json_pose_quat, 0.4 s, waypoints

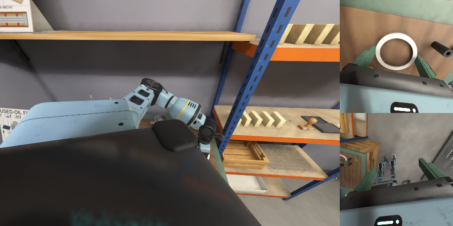R 431 -259 483, 0 -1 -100, 0 -100 1, 110. L 399 328 24, 0 -1 -100, -57 -82 1, 99. Base. Head 64 38. Camera 85 78 599, 34 71 -62, 90 -44 0
{"right": {"position": [0.431, -0.259, 0.483], "rotation": [0.003, 1.000, 0.001, 0.001], "gripper": 0.110}, "left": {"position": [0.399, 0.328, 0.024], "rotation": [0.005, 0.955, -0.297, 0.001], "gripper": 0.099}, "base": [0.000, 0.000, 0.000], "head": [1.118, 0.664]}

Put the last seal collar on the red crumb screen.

{"left": {"position": [0.398, 0.330, 0.041], "gripper": 0.091}, "head": [1.116, 0.664]}
